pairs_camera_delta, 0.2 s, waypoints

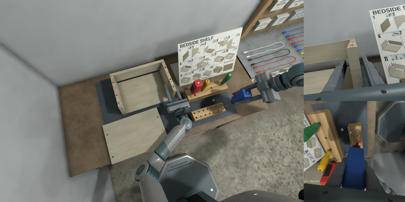R 436 -13 774, -48 33 81, 5 94 -34, 42. L 112 -98 950, -30 -90 33, 95 -28 12, 45. Base. Camera 1810, 0 -35 -94

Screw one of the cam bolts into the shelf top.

R: position x=+1 y=+2 z=+4 rotation rx=-0.1 ry=-0.2 rz=-0.5 grip=-10 | L: position x=+0 y=+0 z=+0 | base forward=+0 left=+0 turn_left=+0.0
